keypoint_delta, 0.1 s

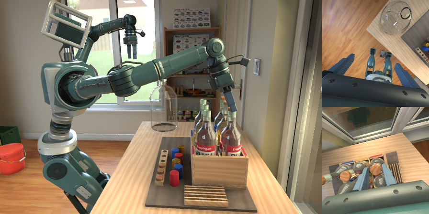R 240 203 724, 35 94 -3, -11 0 -99, 36. L -176 49 1355, 0 100 0, 38 0 -92, 110. Base. Camera 509, -1 26 96, 100 3 0

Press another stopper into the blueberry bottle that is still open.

R499492500500500499500500499 L500500500 B500500500
